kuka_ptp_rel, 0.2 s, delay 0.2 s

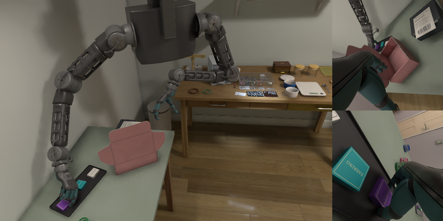R joints -9 60 -26 59 -11 18 22, 403 -642 19, 37 -43 -82, 76 65 0, 29, tips 15 15 124, 15 75 125, 6 44 70, -10 40 62. L joints 4 27 -81 134 -12 -69 -9, 181 -68 203, 42 5 -91, -8 100 2, 96, tips 15 12 123, 21 -106 124, 4 -106 125, -13 -107 122. Torso joints 603. Base. Camera 1186 -341 925, -80 22 -55, 31 95 -7

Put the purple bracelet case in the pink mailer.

R: PTP_REL {A1 -3.73, A2 3.04, A3 2.24, A4 4.62, A5 1.68, A6 -1.87, A7 0.75}
R: GRIP(14.2)
R: SET_middle({middle_x 0.0, middle_y 0.0, middle_z -1.9})
R: SET_ring({ring_x 0.0, ring_y 1.0, ring_z -1.6})
L: PTP_REL {A1 0.01, A2 0.08, A3 0.01, A4 0.05, A5 0.02, A6 0.00, A7 -0.01}
